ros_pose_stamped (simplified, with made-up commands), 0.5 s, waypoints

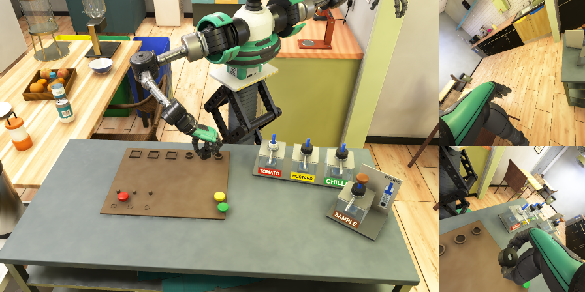R 300 -490 153, 0 -1 -100, 40 92 -1, 35, tips 15 19 124, 24 70 126, 6 68 125, -10 43 55, -22 42 51. L 380 399 464, 0 0 -100, -100 0 0, 96, tips 15 12 123, 21 -106 124, 4 -106 125, -13 -107 122, -28 -104 102. Base. Camera 1083 -1080 985, -59 49 -64, 65 76 -1
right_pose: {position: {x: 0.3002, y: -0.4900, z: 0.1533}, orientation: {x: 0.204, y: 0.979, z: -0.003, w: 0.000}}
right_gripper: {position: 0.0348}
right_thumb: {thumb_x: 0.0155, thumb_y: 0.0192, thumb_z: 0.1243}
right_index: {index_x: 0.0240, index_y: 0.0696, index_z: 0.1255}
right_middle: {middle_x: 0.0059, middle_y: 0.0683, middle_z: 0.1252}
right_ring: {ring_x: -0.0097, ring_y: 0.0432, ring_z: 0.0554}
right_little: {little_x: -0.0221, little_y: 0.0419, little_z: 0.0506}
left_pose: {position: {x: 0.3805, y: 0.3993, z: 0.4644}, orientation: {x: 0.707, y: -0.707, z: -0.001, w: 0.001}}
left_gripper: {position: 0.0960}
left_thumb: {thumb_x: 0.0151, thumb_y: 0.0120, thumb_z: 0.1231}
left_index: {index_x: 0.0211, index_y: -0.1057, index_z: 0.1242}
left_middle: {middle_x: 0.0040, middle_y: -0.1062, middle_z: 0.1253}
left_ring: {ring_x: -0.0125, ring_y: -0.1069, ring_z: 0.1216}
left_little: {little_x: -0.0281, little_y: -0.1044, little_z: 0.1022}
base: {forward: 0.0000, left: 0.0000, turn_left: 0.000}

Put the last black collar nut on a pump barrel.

right_pose: {position: {x: 0.3391, y: -0.3964, z: 0.1927}, orientation: {x: -0.081, y: 0.997, z: -0.001, w: 0.004}}
right_gripper: {position: 0.0198}
right_thumb: {thumb_x: 0.0168, thumb_y: 0.0393, thumb_z: 0.1199}
right_index: {index_x: 0.0228, index_y: 0.0593, index_z: 0.1231}
right_middle: {middle_x: 0.0060, middle_y: 0.0581, middle_z: 0.1218}
right_ring: {ring_x: -0.0098, ring_y: 0.0435, ring_z: 0.0553}
right_little: {little_x: -0.0218, little_y: 0.0419, little_z: 0.0504}
left_pose: {position: {x: 0.3808, y: 0.3996, z: 0.4643}, orientation: {x: 0.707, y: -0.707, z: 0.000, w: 0.001}}
base: {forward: 0.0001, left: 0.0001, turn_left: 0.000}
